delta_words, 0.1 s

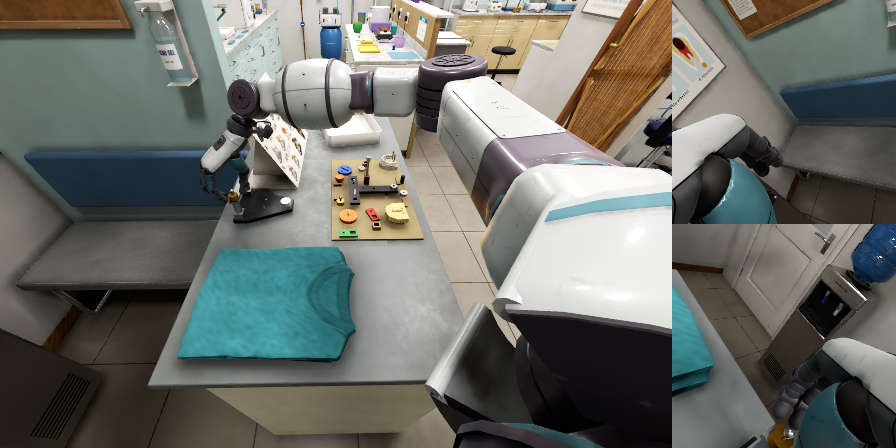R -295 456 575, 0 100 1, -87 1 -50, 34, tips 21 31 153, 33 85 154, 9 85 155. L -562 101 206, 0 100 0, 73 1 -68, 119, tips 22 14 152, 30 -130 154, 6 -130 154. Base. Head -47 45. Camera 568, 0 71 70, 100 0 0

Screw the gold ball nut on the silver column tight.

R left 1 ccw 26 tipright 1t500500500 L left 1 tipaway 0 B500500500
